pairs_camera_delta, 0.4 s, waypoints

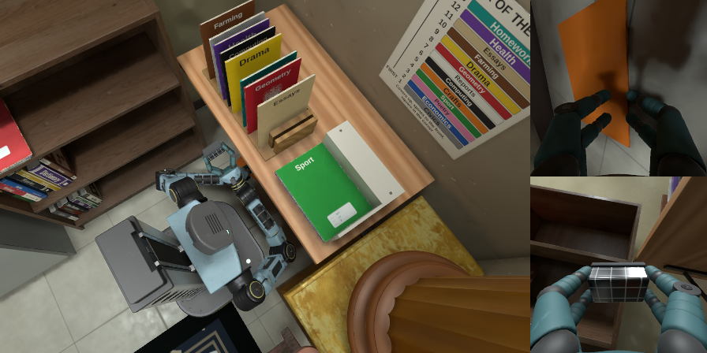R -190 -91 1200, -52 -77 -37, 83 -55 -2, 67, tips 19 -42 132, 19 41 132, -19 41 132, -19 -42 132. L -95 -19 1773, 37 -13 92, -59 73 34, 19, tips 19 18 131, 19 -18 131, -19 -18 131, -19 18 131. Base. Camera 1724, 3 -31 -95

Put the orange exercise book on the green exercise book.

R: position x=+0 y=+0 z=+0 grip=-15 thumb thumb_x=+0 thumb_y=+19 thumb_z=-1 index index_x=-1 index_y=-31 index_z=-5 middle middle_x=-1 middle_y=-31 middle_z=-6 ring ring_x=-1 ring_y=+31 ring_z=-6 | L: position x=-3 y=+5 z=+7 rotation rx=-0.1 ry=-0.9 rz=-1.9 grip=-1 thumb thumb_x=+0 thumb_y=+1 thumb_z=+0 index index_x=+0 index_y=+0 index_z=+0 middle middle_x=+0 middle_y=-1 middle_z=+0 ring ring_x=+0 ring_y=+0 ring_z=+0 | base forward=+0 left=+0 turn_left=+0.0
